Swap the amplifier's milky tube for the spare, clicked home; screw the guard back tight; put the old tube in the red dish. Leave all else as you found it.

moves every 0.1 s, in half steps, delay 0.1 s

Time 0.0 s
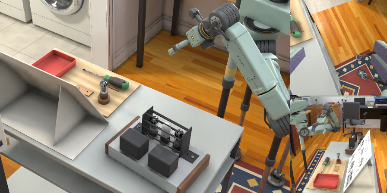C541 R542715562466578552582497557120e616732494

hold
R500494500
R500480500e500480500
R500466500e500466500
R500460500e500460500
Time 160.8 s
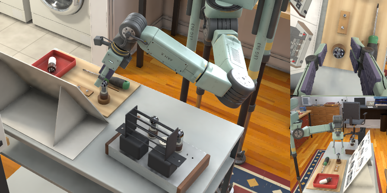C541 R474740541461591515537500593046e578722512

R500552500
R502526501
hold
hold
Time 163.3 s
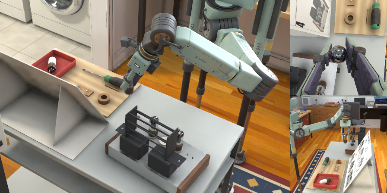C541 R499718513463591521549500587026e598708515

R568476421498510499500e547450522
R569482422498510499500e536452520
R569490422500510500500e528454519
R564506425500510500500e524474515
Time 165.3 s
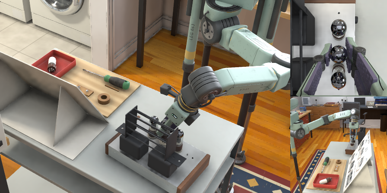C541 R524737484466591525560500580026e614707521

hold
hold
hold
R500504500
R500510500
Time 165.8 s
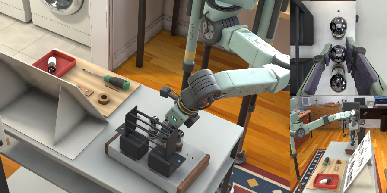C541 R524738484466591525560500580026e614708521

R500514500
R500512500
R498516499
R498520499
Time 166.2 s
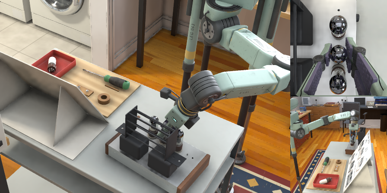C541 R524739484466591525560500580026e615708521

R498522499
R498520499
R498514499
R498508499
R498500499
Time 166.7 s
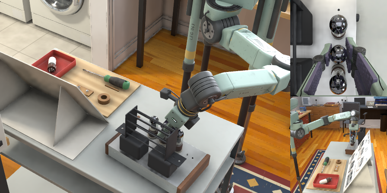C541 R524739484466591525560500580026e614708521

R498496499
R498494499
hold
hold
R498494499499500502519
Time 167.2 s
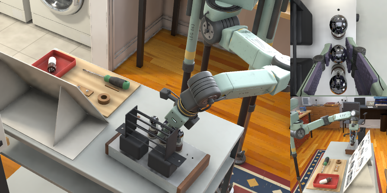C541 R524739484467591526560499580026e614708521

hold
R500496500
hold
hold
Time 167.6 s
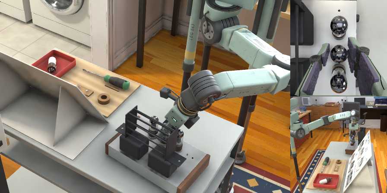C541 R524739484466591525560500580044e614708521

hold
R500488500
R500468500
R500442500
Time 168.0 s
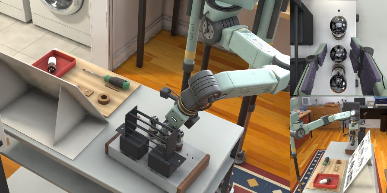C541 R524736484466591525560500580046e614707521

R500416500
R498402499
R495396493
R487402481500500500518
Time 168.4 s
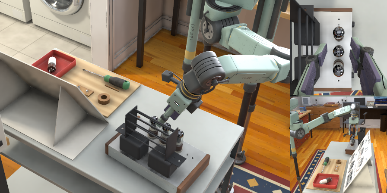C541 R524715483466591525560500580046e608696521

R479412463
R467432446
R461462432
R462496436500500500500
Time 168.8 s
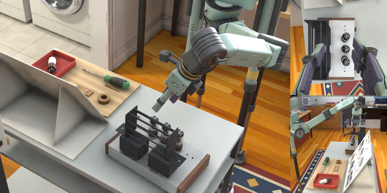C541 R518700473466590526560500580064e589686519

R474520454
R485526474
R495516488
hold
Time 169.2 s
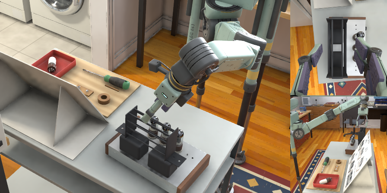C541 R514704466466590526560500580064e581687518

hold
hold
R500520500
R500542500
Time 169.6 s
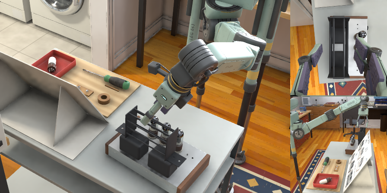C541 R514705466466591525560500580064e582688518

R501564498
R501574498
R500568500
R500548500
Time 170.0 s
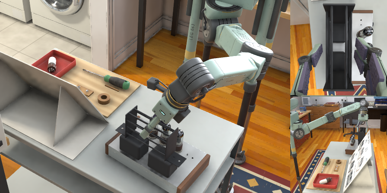C541 R514720466466591525560500580064e589696516

R502524501
hold
R500500500
R500500500500500500477
hold
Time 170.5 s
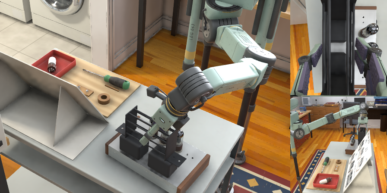C541 R514723466466591525560500580064e590698516

hold
hold
hold
hold
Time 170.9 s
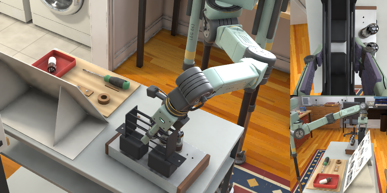C541 R514723466466591525560500580049e590698516

hold
hold
R502482501
R506468508
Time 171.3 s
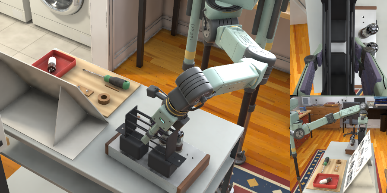C541 R514723466466591525560500580049e590698516

R519470530e536484510
R537484550e569494514
R550494561e585502520
R550502564
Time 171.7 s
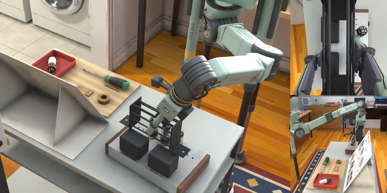C541 R520718474466591524560501580049e603696519

R535512545
R519520524
R508516509
R502506501
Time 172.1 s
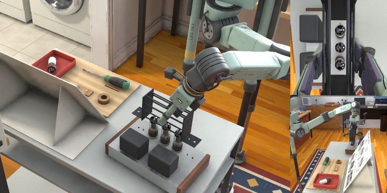C541 R526721482466591525560500580049e611699521

hold
hold
R500518503
R500538503
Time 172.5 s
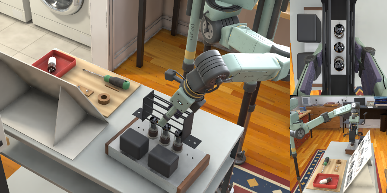C541 R526724482466591525560500580049e611699521

R502556501
R502560501
R502548501
R500530500
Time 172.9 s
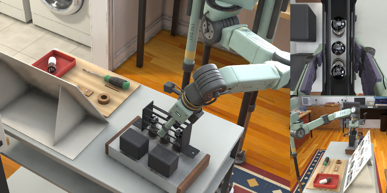C541 R526735483466590525560500580049e614706521

R500518500
R500512500
R500508500
R500502500
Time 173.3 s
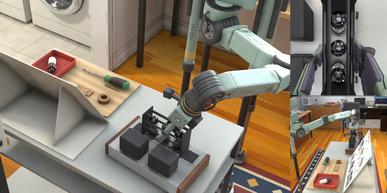C541 R526737482466591525560500580049e615708521

hold
hold
R500504500500500500515
hold
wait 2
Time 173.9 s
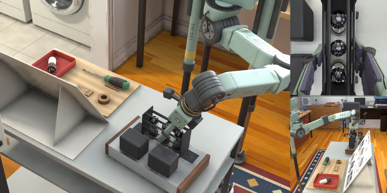C541 R526738482466591525560500580056e615708521

hold
hold
R500486500
R500466500
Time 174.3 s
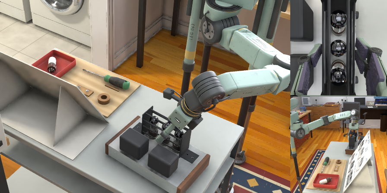C541 R526738482466591525560500580064e615707521

R500440500
R499420502
R491420508500492497500
R480434517498478496500
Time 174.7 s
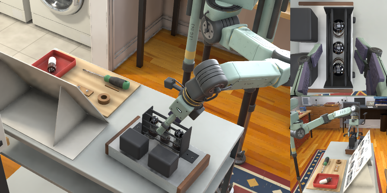C541 R526724483466591525559500581064e612699521

R464458535497460495474
R443478554495440490500
R430494569495424488500
R425508575498416487500e482458508
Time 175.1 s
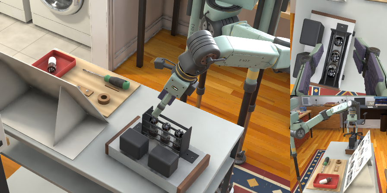C541 R516716492466593510527500596052e613687526

R424516577500414487500e453492484
R422522576503416487500e428498473
R422526576506416487500e409490475
R426530574506418490500e399490480
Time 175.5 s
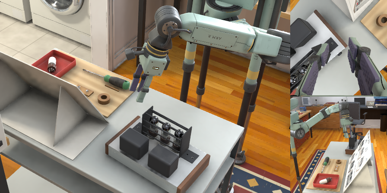C541 R498720510478597490458500591038e599685522

R426532574508416488500e388498480
R428534572509418489500e386496489
R425536575512416492500e388486502
R428536572512418495500e397482512
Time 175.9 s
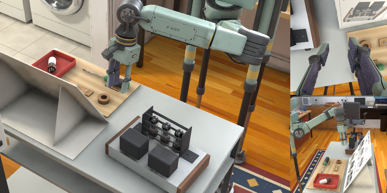C541 R482728526493599487413500550038e574683520

R425538575513418498500e396508508
R428542572514420499500e403528506
R432550568513424500500e416528509
R440554562512432502500
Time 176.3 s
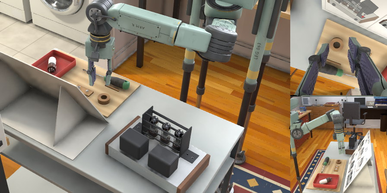C541 R466737541501600495400501493038e553686522

R455550546509450502500
R472544526506468502500
R488532511503484503500
R497516503
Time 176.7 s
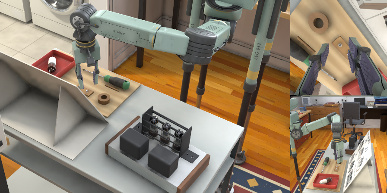C541 R459746548501600500406501467038e546689523

R500504500
hold
hold
R500514500500500500478
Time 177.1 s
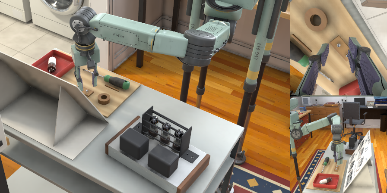C541 R459747548500600500406500466038e546689523

R498530499
R498536499
R500530500
R500518500
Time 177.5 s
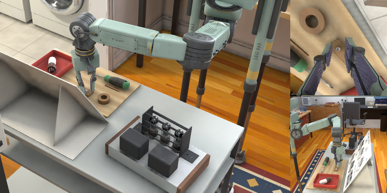C541 R459754548501600500406501466017e545692522

hold
hold
R500498500500500500490
hold
hold
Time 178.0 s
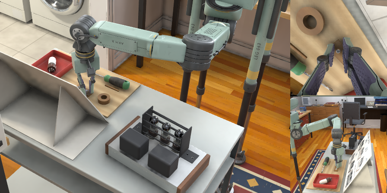C541 R459754548500600500406500466015e545693522

hold
hold
hold
hold
hold
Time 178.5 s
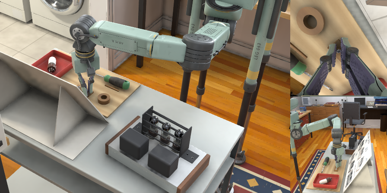C541 R459754548500600500406500466008e545693522

R500490500
R501474498
R512454492500498500500
R529442485500496500500
R554442470500492500500
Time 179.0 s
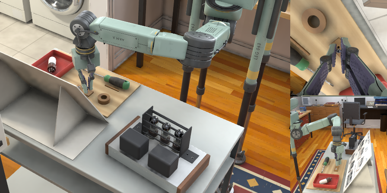C541 R461747547500600500406500465008e549688522

R577452456500488500500
R589466448500488500500e597488482
R594476446500488500500
R595482444501486498500
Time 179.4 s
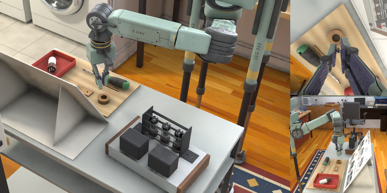C541 R480737536499600499410499457008e569684519

R596484443501486498500
R595488441501486498500
R593490443501486498500e591508507
R593490440500486497500e590510511
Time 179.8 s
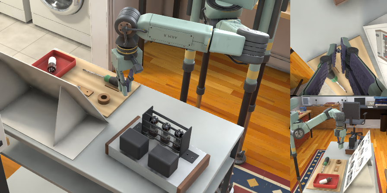C541 R498735525499600500414499448008e591684520

R594490439500486497500e588508517
R593492440501486498500e582510520
R593492437500486500500
R593492435498486499500
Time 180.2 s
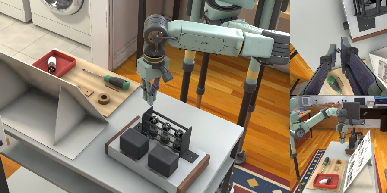C541 R521732511499600500421499439008e609687524

R590492435500486497500
R586494434501486498500
R588494428500486500500
R582494425498486499500e538516517
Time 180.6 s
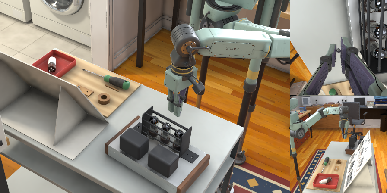C541 R538731498499600501427500432008e622689530

R573496423498486499500e522514508
R556500413498486499500
R534504408498486499500
R495518414498488499500
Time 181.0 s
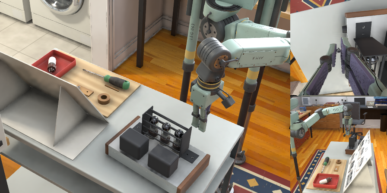C541 R553730480499600500435500424008e623691530

R462532433498490499500
R458542459498492499500
R472542481
R487526494
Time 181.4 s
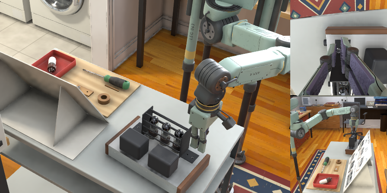C541 R547737468500600501440501420008e615694524

hold
hold
hold
R498508499
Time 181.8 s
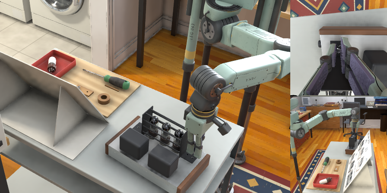C541 R546739468500600500440500420008e615695524

R498518499
R499520502
R499516502
R500514500
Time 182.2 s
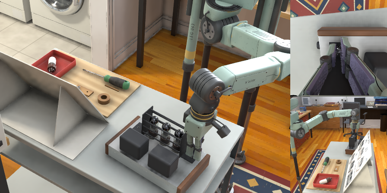C541 R546743468500600500440500420008e615696524

R500512500
hold
hold
hold
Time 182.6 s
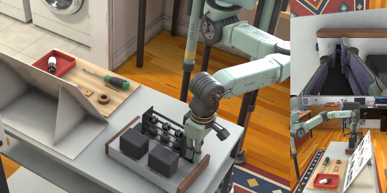C541 R546745468500600500440500420008e616697524

R500500500500500500510
hold
hold
hold
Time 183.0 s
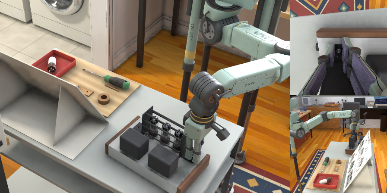C541 R546745468500600500440500420018e616697524

R500490500
R502470501
R515454507500510500500
R535448517500524500500
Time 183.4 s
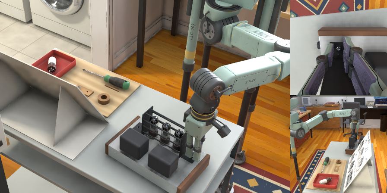C541 R547739468500600500438500422018e616694525

R545450536500538500500
R536460560500546500500
R509476576501552498520
R474490586501560498500
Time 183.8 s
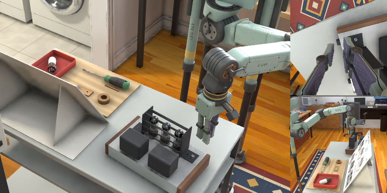C541 R554730480500600499416499446018e625691531

R443500588501566498500e497488503
R426506584503566500500e480484493
R418508577503564500500
R414510573502566501500
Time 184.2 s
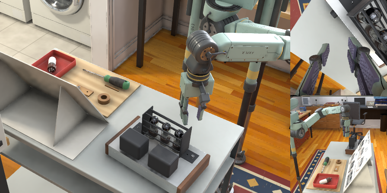C541 R537731500500600499400500498038e622689530

R411512571502566501500
R409512570502566501500
R410510565500566500500
R409510564500566500500
